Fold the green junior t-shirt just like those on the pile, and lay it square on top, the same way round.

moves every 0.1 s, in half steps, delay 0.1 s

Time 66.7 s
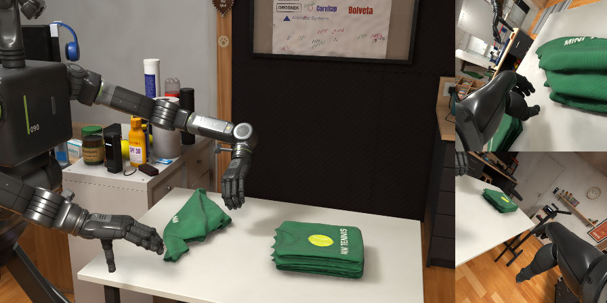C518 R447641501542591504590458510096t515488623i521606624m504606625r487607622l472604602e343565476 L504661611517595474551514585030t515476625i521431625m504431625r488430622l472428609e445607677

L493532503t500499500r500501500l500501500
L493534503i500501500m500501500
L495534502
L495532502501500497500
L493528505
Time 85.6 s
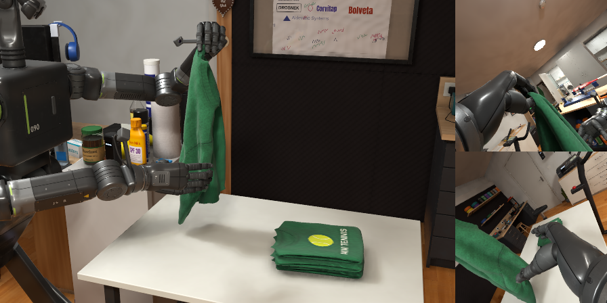C518 R473607552532518593595500468096t515488623i521606624m504606625r487607622l472604602e363602485 L482542595499547412500588547000t515454622i524442626m504445625r488450622l473449609e445588694

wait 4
R496498500
hold
hold
hold
R504496505500494500500t500502500i500499500r500498500l500499501
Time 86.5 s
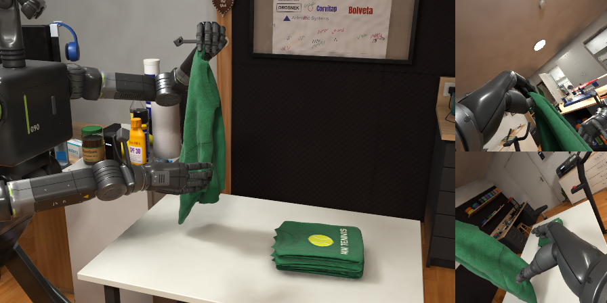C518 R473607552532517593595500468096t515488623i521606624m504606625r487607622l472604602e362602485 L482542595499547412500588547000t515454622i524442626m504445625r488450622l473449609e445588694

R510494507500488500500t500507502i500497501m500498500r500496500l500497502
R513492510500486500500t500503501i500497501m500496500
R513492510500486500500t500503501i500495501m500498500l500499500
R514492511500484500500i500497500r500497500l500498501
R514492511500484500500t500506501i500498500m500499500r500495500l500497502 L496496502
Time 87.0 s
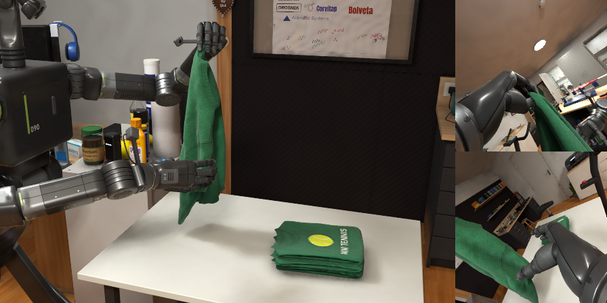C518 R476605555520518596598500480093t515493625i521599626m504604625r488602622l472599605e368609490 L482542595499547412500588547000t515454622i524442626m504445625r488450622l473449609e445588694

R514490511500482500500t500501500i500499500m500498500r500498500
R514490511500482500500t500503499i500495500m500495500r500495500l500497501
R516490512500482500500t500502499m500495500
R516490512500482500500t500503500i500496500m500495500r500495500l500499500
R516490512500482500500t500504500i500496500m500495500r500496500l500498501
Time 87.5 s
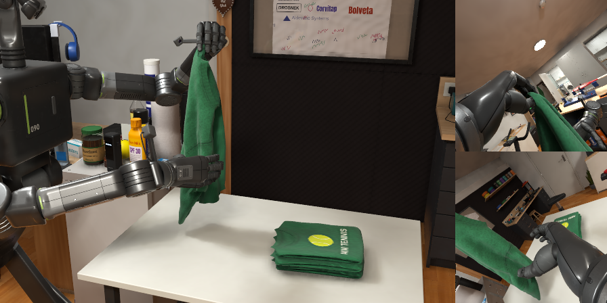C518 R480604558504517598600501496083t515498624i521594625m504598625r488595622l472595606e378611497 L482541596499547412500588547000t515454622i524442626m504445625r488450622l473449609e445588694

R516490512500482500500t500505500i500495500m500495500r500495500l500495502
R516490512500482500500i500496500m500495500r500496500
R516488511499482498500t500504500i500495500m500495500r500495500l500495502
R514490511499482498500t500504500m500495500
R514492511500482500500t500504500i500495500m500495500r500495500l500496501
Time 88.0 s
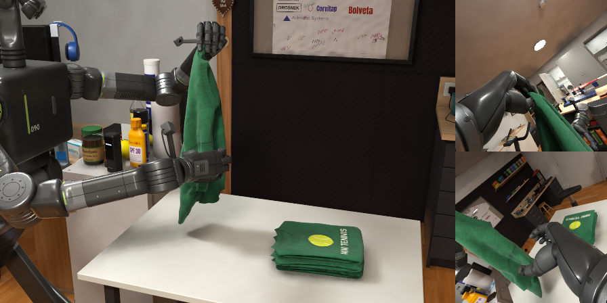C518 R484602561489517598599500511070t515504624i521587625m504590625r488588622l472590609e387608503 L482541596499547412500588547000t515454622i524442626m504445625r488450622l473449609e445588694

R514492511500484500500t500504500i500497500m500495500r500497500
R511492510500486500500t500505500i500498500m500499500r500496500l500497500
R511492510500486500500t500515499i500493500m500496500
R508492509500486500500t500503500i500498500m500496500
R505494507t500506500i500495500m500496500
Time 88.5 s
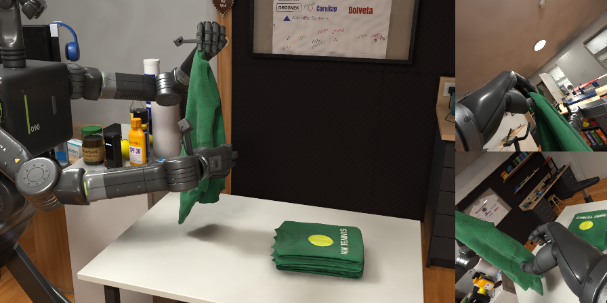C518 R487600563475517595597500525051t515516624i521580626m504584625r488583622l472585610e397603512 L482541596499547412500588547000t515454622i524442626m504445625r488450622l473449609e445588694

Rt500495500i500502500m500499500
R497498499500500500500
hold
hold
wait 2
R492496501500496500500i500499500m500499500l500499500 L494498501500504500500
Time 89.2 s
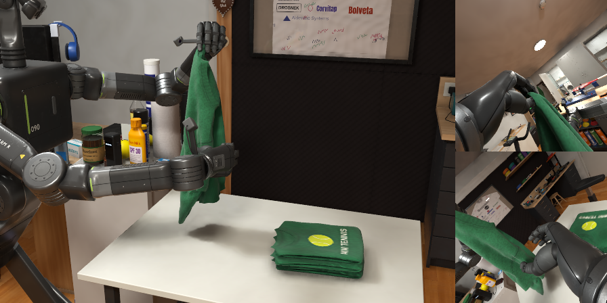C518 R488600564473517595596500528055t515512624i521582626m504582625r488583622l472585610e400601515 L482541596499547412500588547000t515454622i524442626m504445625r488450622l473449609e445588694

R489496505500494500500t500501500m500499500r500499500 L490498502500508500500
R487496506500494500500 L487496501500512500500
R487498506499494498500r500499500l500499500 L487496501500512500500
R487498506499492498500i500499500m500499500r500499500 L488496503500512500500
R488498507500492500500i501500500m499500500r500499500l500499500 L486498504500512500500
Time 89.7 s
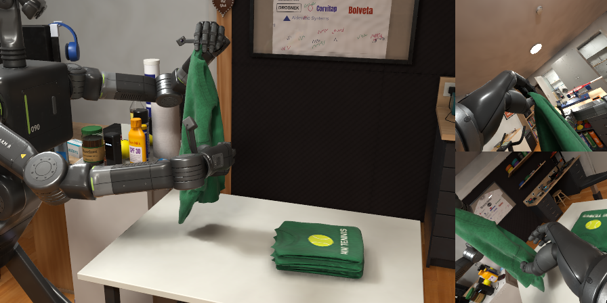C518 R485600565467518593594500533053t515513624i521581626m504581625r488582622l472583610e401601516 L480541596491547412505588547000t515454622i524442626m504445625r488450622l473449609e446588692

R486496508500492500500t500505500i500498500m500499500 L486498504500512500500
R485496506500492500500t500502500m500498500r500499500 L488498503500512500500
R485496506500492500500t500504500i500498500r500499500l500499500 L487496501502512499500
R485496506500490500500t500499500m500499500r500498500 L486496502500514500500
R484498509500490500500t500499500m500499500 L484498503500514500500
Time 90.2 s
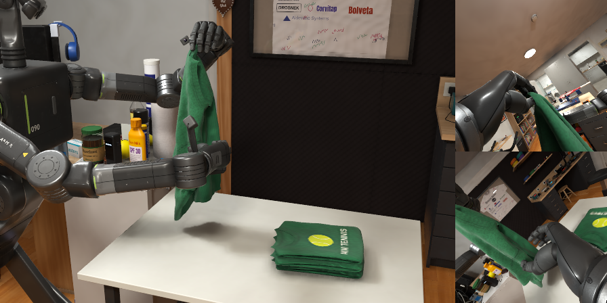C518 R482600567461517590592500539048t515516624i521579626m504579625r488580622l472582610e401600517 L477541597482547414509588546000t515454622i524442626m504445625r488450622l473449609e447588690

R484498509502492499500t499500500l500499500 L486498504500514500500
R484498509500492500500i500499500m500499500 L486496504500512500500
R486496508500490500500t500500501r500499500 L486496502500514500500
R486496508500490500500t500501500m500499500l500499500 L486498502500514500500
R485498506499492498500r500498500 L486498504502514499500
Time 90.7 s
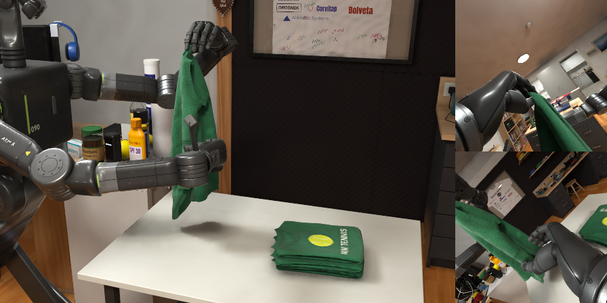C518 R479599570453517586588500548047t515516625i521578626m504578625r488578622l472581610e403599519 L474541599470547417515588544000t515454622i524442626m504445625r488450622l473449609e448588686

R485498506499492498500i500499500m500499500 L486498504502512499500
R485496506500492500500l500499500 L486498502500512500500
R486496508500492500500t500505500i500497500m500499500 L486498502500512500500
R486496508500492500500t500501500i500498500m500499500 L487498501500512500500
R486498508500492500500t500504500i500497500m500498500l501499500 L487496501500512500500
